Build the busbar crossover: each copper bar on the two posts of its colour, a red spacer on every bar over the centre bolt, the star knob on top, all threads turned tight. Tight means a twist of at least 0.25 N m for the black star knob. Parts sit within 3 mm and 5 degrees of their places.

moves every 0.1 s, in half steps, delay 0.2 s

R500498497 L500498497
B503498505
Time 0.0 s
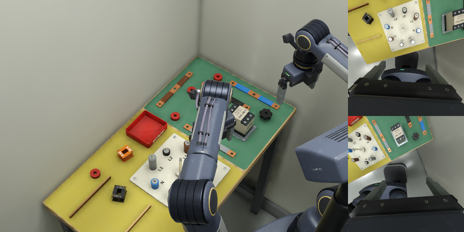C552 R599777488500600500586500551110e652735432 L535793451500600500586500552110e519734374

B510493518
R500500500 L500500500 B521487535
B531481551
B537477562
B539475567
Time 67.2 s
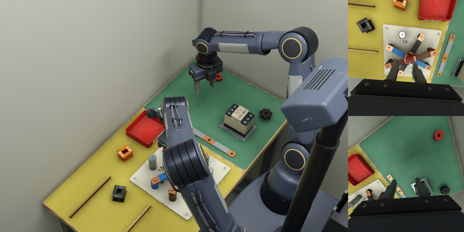C552 R537832546500600500591500542052e599744506 L510832473499600500561501580038e516738401

R532500593501538499500 L572502586
R532504593503538500500 L572506586
R530512589501538501500 L570514582
R532534585500536500500 L565536576
R527558573500530500500 L557558565
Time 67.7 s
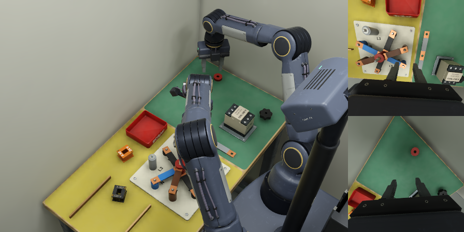C552 R545833570500600500600500510052e596750514 L529833496499600500561501579038e522744422

R519570550501518499500 L535572541
R512566527503510500500 L518570522
R508556512 L507560507
R506542503 L504544502
R503528500 L501530499
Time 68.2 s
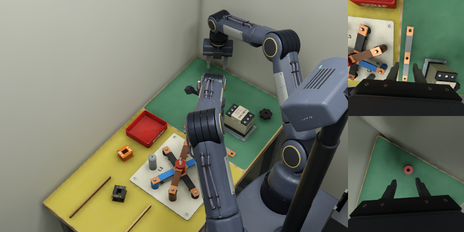C552 R550849585500600500599500490052e592761524 L539849509499600500561501580038e529755439

R501516499 L500518497
R500508497 L499510496
R500502497
L500500497
hold
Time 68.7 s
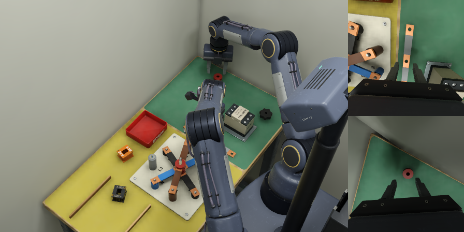C552 R551855585500600500600500490052e591764526 L539856510499600500561501579038e529758442

R500498497
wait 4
R499496496 L499498496
hold
hold
hold
L503508497
L504522496
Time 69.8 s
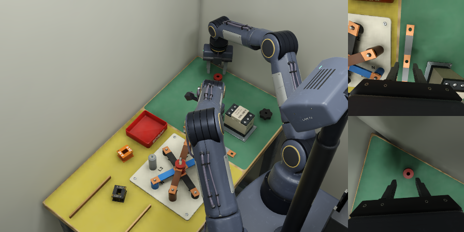C552 R550855585500600500600500490052e591764526 L539856509499600500561500579038e529758442

L504536496500500497500
L503542497
L502536496
L502524496
L500510497
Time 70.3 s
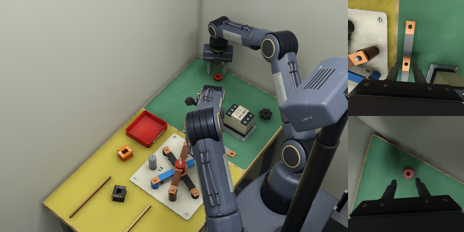C552 R550855585500600500600500490052e591764526 L540863509501600500561500579038e529761444

L499504499
hold
hold
L500498497500500500463
hold
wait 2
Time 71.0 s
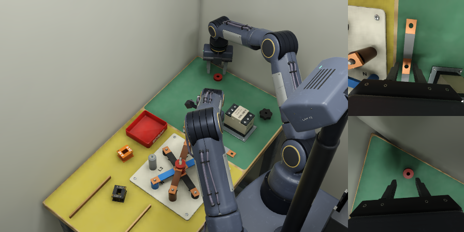C552 R550855585500600500600500490052e591764526 L540866509500600500561500579038e529762446

hold
hold
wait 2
L500482497e493496495
L500460497e493486487
L500428497501500501500e497472476
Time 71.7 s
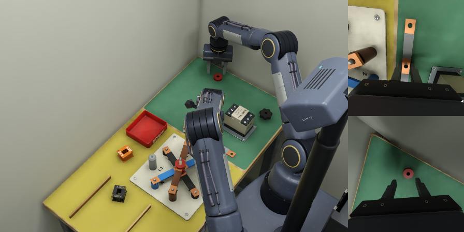C552 R550855585500600500600500490052e591764526 L540866509501600500561500579022e529762446

L502402496
L492388486501498501500
L480392472500492500500
L464410449500484500500
L450432429500478500500
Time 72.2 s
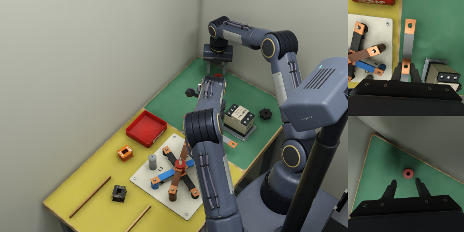C552 R551855585500600500600500490052e591764526 L539847508500600500560500580022e528754438

L441464416500476500500
L434484411499474499500
L437494414499474499500
L444496421500476500500
L453498432499480501500
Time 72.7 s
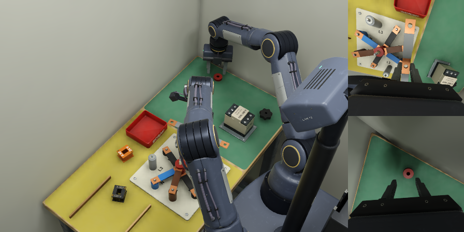C552 R550855585500600500600500490052e591764526 L527833491500600501544499590022e523742418

L463500445499484501500
L470504459500488500500
L480510469500490500500
L488514481
L496516490
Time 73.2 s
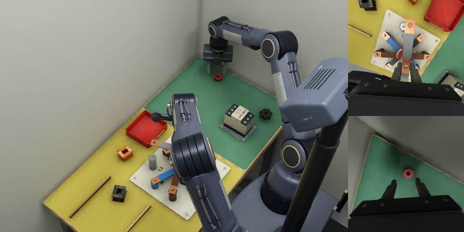C552 R550855585500600500600500490052e591764526 L515833475500600500528500596022e520737405

L499514496
L500508497
hold
L501500499
hold
